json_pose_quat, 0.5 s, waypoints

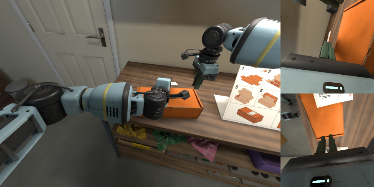R 599 -241 992, -2 0 -100, 100 0 -2, 12. L 600 -114 991, 86 -40 -31, -34 0 -94, 0. Base. Camera 194 2 1319, 72 3 -69, 4 -100 0
{"right": {"position": [0.599, -0.241, 0.992], "rotation": [0.007, -0.706, -0.708, 0.009], "gripper": 0.012}, "left": {"position": [0.600, -0.114, 0.991], "rotation": [0.281, -0.485, 0.648, -0.516], "gripper": 0.000}, "base": [0.000, 0.000, 0.000]}

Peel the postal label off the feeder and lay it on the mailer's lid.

{"right": {"position": [0.603, -0.254, 0.994], "rotation": [0.005, -0.708, -0.706, 0.009]}, "left": {"position": [0.556, -0.139, 0.991], "rotation": [0.272, -0.474, 0.656, -0.521]}}
